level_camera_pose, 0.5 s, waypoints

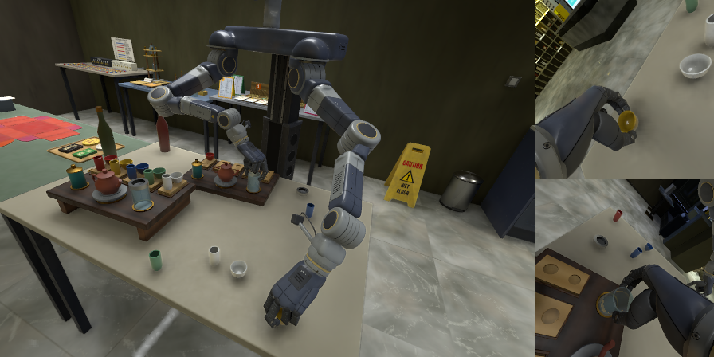R -12 464 841, -1 100 -2, 91 0 -41, 43, tips 15 16 124, 24 74 125, 6 74 126, -10 43 56, -22 42 51. L 82 525 326, 0 100 0, 81 0 59, 37, tips 15 -19 124, 24 -71 125, 6 -72 125, -10 -40 65, -21 -40 58. Base. Camera 560, 4 49 87, 100 -9 0
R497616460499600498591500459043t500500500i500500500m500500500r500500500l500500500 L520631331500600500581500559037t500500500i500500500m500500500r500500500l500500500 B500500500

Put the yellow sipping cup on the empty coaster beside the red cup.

R497616460500600500591500459028t500505499i500497500m500498500r500499501l501499501 L520629333500600500581500559022t501485498i499506499m500507499r500500494l500500496
